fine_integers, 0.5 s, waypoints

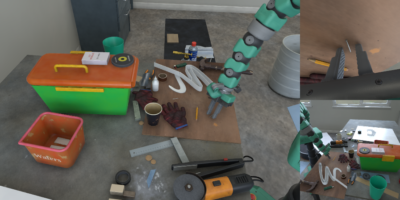R 467 116 815, 0 37 -93, -100 0 0, 22. Camera 20 814 1600, 59 -46 -67, -61 -79 0
46688,11552,81464,-20115,20180,3829,2164

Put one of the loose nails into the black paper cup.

46734,11610,81341,-20143,20139,3819,0
